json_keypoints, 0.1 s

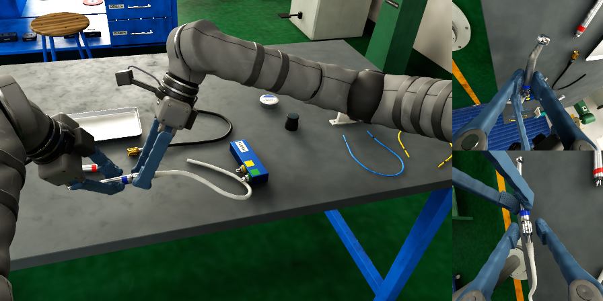R 625 -50 99, 10 50 -86, 75 -61 -27, 29. L 655 -5 101, -3 -54 -84, 74 -57 34, 14. Camera 206 290 588, 44 -64 -63, -80 -60 4
{"right": {"points": [613.3, -110.3, 202.0, 607.0, -34.9, 105.6, 644.0, -65.0, 92.4]}, "left": {"points": [658.2, 59.9, 201.8, 667.3, -14.7, 106.8, 642.4, 4.5, 95.2]}}

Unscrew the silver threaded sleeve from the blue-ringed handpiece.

{"right": {"points": [650.2, -142.4, 173.7, 614.1, -39.5, 117.7, 640.1, -61.8, 82.0]}, "left": {"points": [658.4, 60.2, 201.9, 662.3, -10.7, 104.7, 647.4, 0.7, 97.8]}}
